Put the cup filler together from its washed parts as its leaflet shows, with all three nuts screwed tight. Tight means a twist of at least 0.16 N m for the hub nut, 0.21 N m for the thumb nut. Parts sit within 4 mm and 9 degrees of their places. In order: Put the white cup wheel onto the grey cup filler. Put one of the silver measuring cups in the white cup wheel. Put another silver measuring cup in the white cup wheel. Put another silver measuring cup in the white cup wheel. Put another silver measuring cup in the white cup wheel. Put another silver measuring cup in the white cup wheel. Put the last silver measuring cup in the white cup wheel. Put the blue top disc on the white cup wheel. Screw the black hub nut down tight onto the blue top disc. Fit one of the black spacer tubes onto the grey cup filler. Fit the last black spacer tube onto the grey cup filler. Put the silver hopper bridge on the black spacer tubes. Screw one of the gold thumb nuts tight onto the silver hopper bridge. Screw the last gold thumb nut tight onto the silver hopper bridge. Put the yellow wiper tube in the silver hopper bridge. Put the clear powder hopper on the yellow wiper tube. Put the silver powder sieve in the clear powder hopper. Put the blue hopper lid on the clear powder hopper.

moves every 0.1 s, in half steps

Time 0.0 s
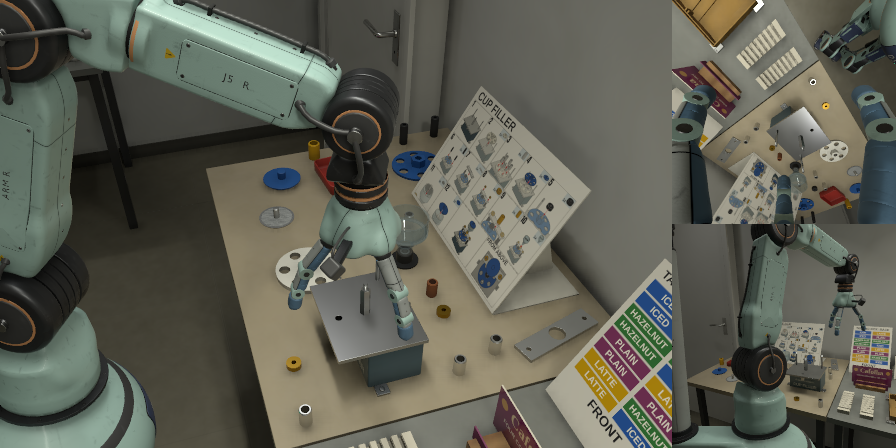C538 R509643397500600500436500577142t500418647i571541647m429541647e425559411

hold
R500492500
R501478502e500478500
R503466501502500499500e501458497
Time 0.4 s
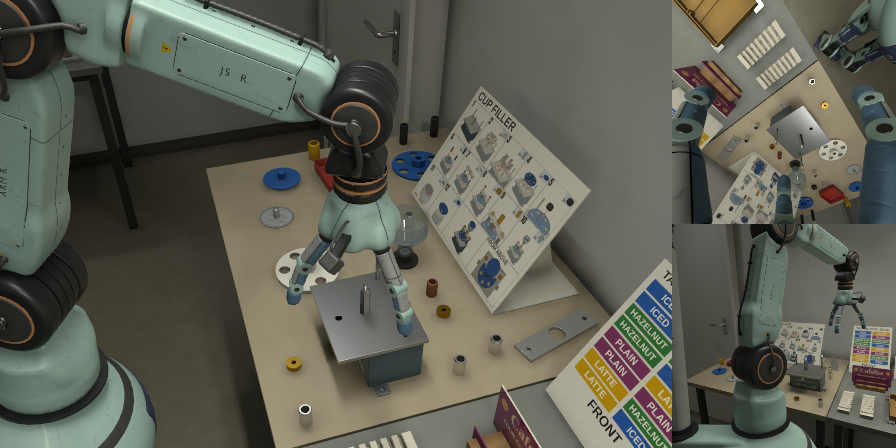C538 R508639397500600500436500577142t500418647i571541647m429541647e425558411

R504464502e502450496
R502482503498500501500e503466498
R496496498
hold
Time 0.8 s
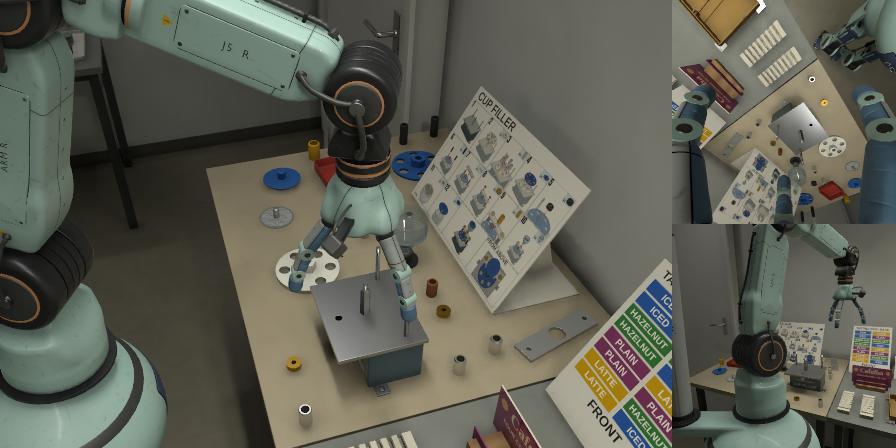C538 R509636398500600500436500577142t500418647i571541647m429541647e425550410

hold
R500496500500500500500
hold
R502502506t500508500i493496500m507496500
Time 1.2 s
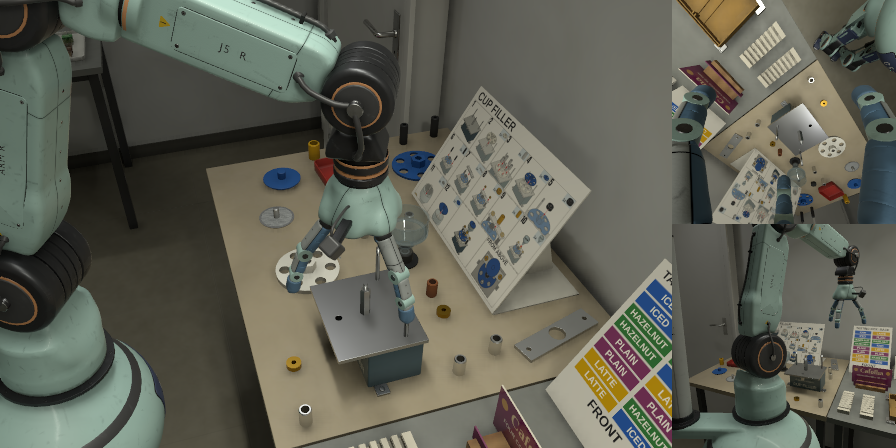C538 R509636398500600500436500577142t500418647i571541647m429541647e425550410

R496508512500502500500t500512500i490494500m510494500
R493516522500504500500t500511500i490495500m510495500
R492524535500506500500t500508499i491495499m509495499
R491530547500506500500t500506500i491495500m509495500
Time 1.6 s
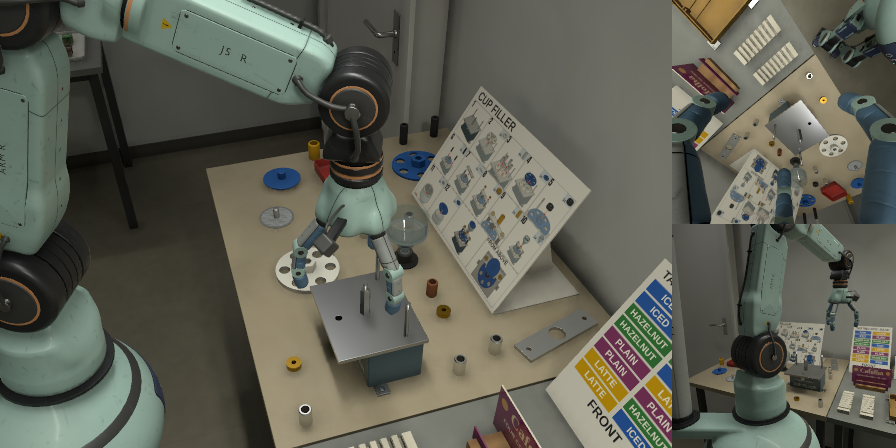C538 R507640403500600499439500579118t500432647i557533647m443533647e425550411

R488538557500508500500t500505500i491494500m509494500
R485544563500510500500t500506500i490494500m510494500
R483546567502510499500t500507500i490494500m510494500
R483546570503512501500t500508500i490494500m510494500
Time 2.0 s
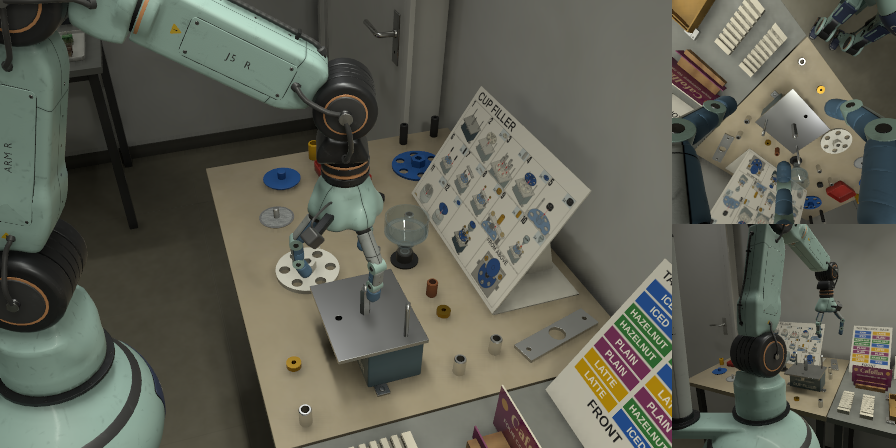C538 R504649418500600499445501583095t500440647i546526647m454526647e424550414

R484546569501512502500t500508500i490494500m510494500
R484546569500510500500t500508500i490494500m510494500
R485546571502510499500t500508500i489494500m511494500
R484546569502510499500t500509500i489494500m511494500
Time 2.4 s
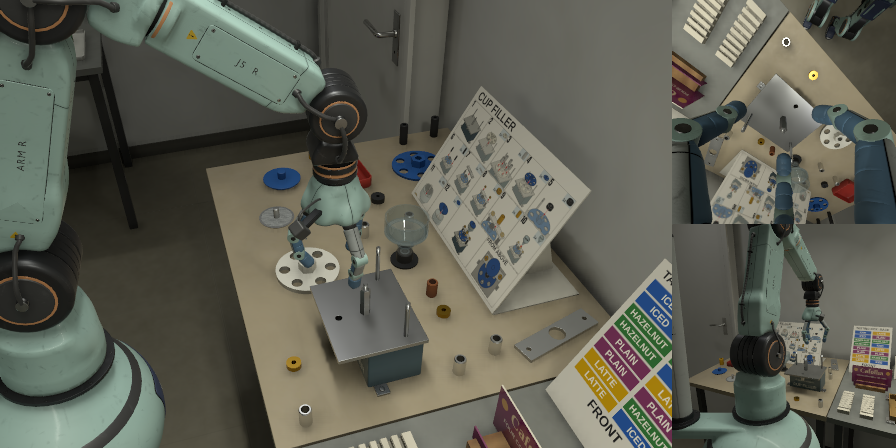C538 R500660433500600499452501588070t500450647i534519647m466519647e427551417

R484548569502510499500t500511500i495497500m505497500
R484546569503512501500t500512500i495497500m505497500
R484546569501512502500t500512500i497498500m503498500
R484548572500510500500t500501499i497498499m503498499
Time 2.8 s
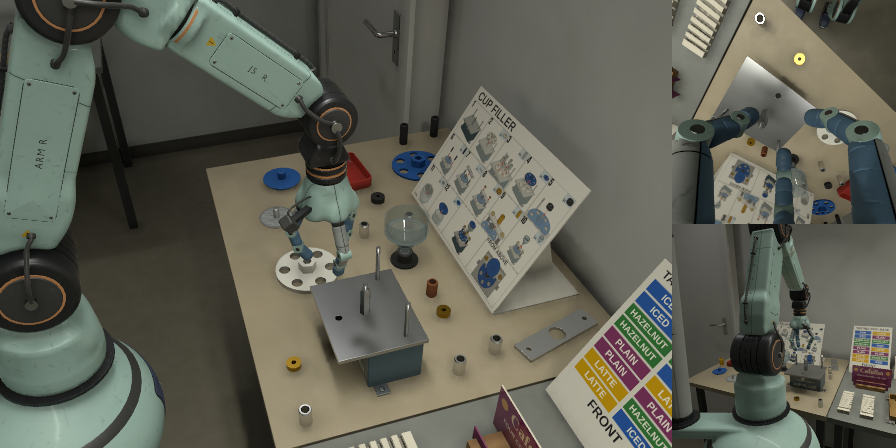C538 R497670448499600499459501591051t500464647i528516647m472516647e432554422

R484548572502510499500t500509497i486492495m514492495
R484546569503510501500t500503500i498499500m502499500
R483546567503510501500t500511498i489494496m511494496
R484546569502512499500t500501501i506504502m494504502
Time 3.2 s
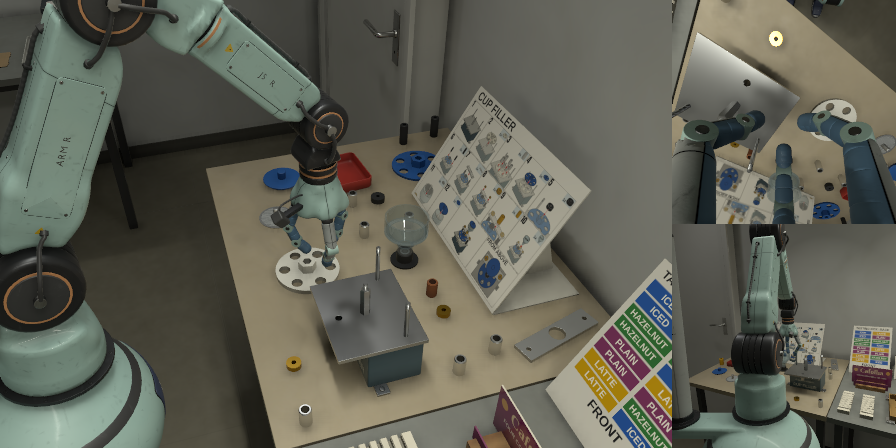C538 R493680463500600499467500594033t500471645i519511644m481511644e438558430

R485546571502512499500t500500501
R485546571500510500500
R484548569501510502500
R483548570503510501500
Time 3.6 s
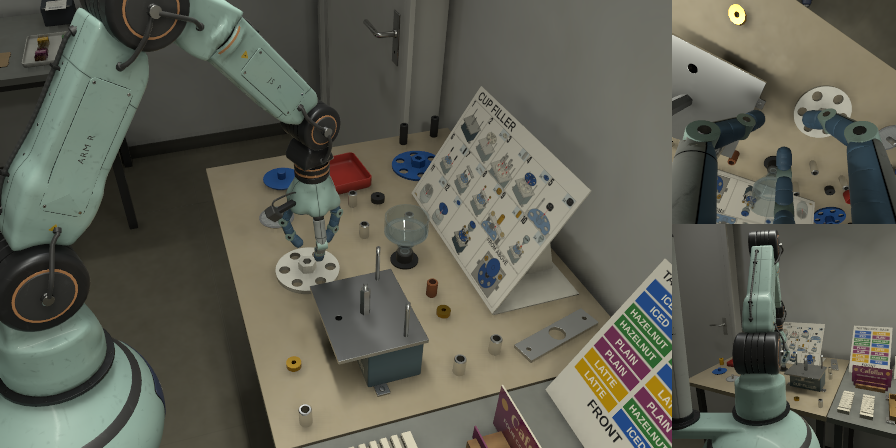C538 R490691479499600499475501597045t500469647i526515646m474515646e443564440

R483548567502510499500
R485550566502510499500
R485552563502510499500
R486552558501510502500
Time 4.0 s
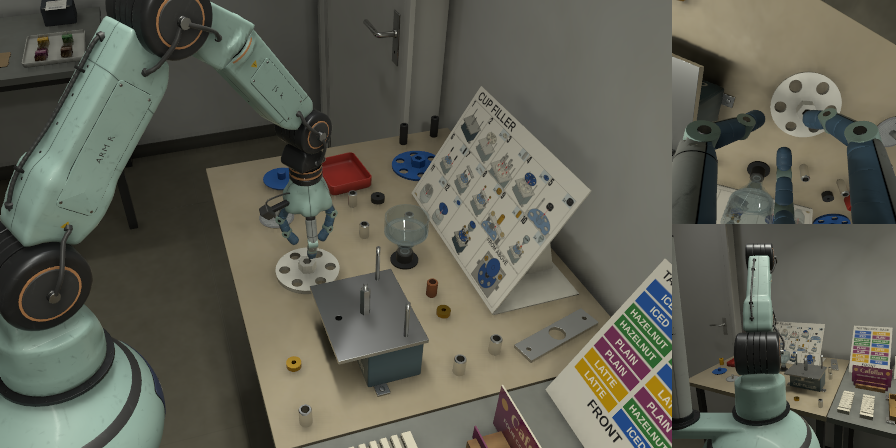C538 R486702493500600499482501598046t500469647i526516646m474516646e447572451

R489552551501510502500
R492548542502508499500
R493544529502506499500
R495538518502506499500
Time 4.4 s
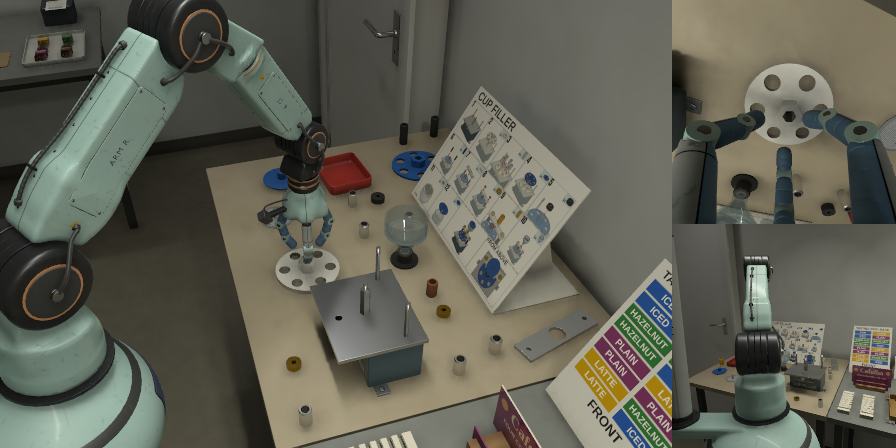C538 R484712501499600499488501599046t500469647i526516646m473516646e450580460

R498532511
R499524506
hold
R500502500
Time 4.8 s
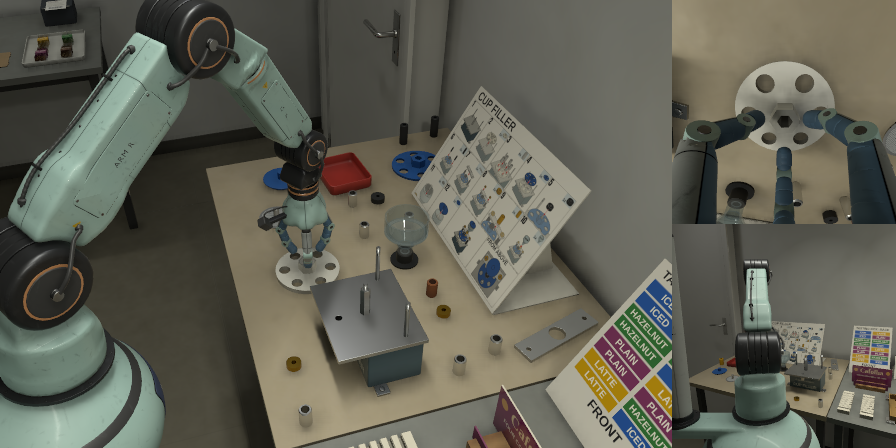C538 R484716502500600500489500599046t500469647i526516646m473516646e451584462

hold
hold
R498518501
R498534501
R498536501
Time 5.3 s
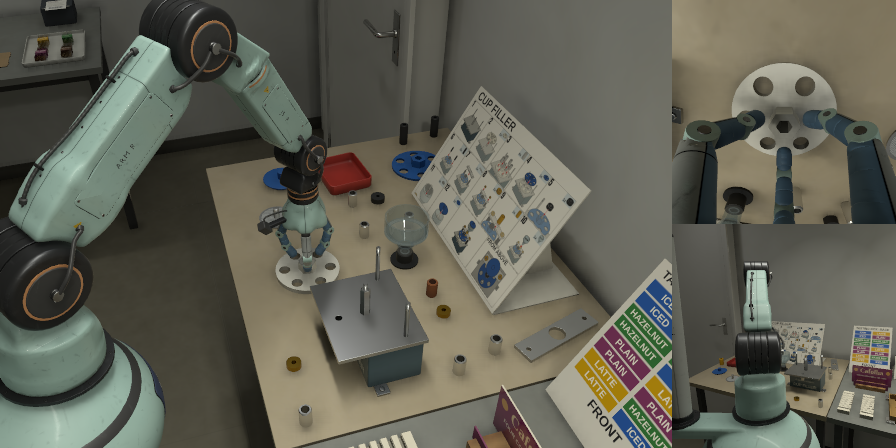C538 R484720502500600500489500599046t500469647i526516646m473516646e452586464

R500528500
R500516500
hold
hold
